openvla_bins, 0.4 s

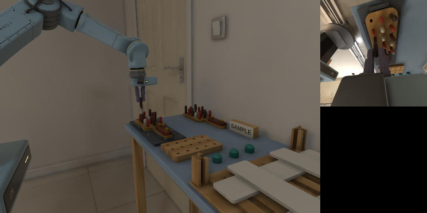R -85 -31 833, 5 97 23, 91 -14 40, 10. Base. Camera 278, -4 -97 -23

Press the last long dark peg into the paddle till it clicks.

116 152 158 128 128 128 1 128 128 128
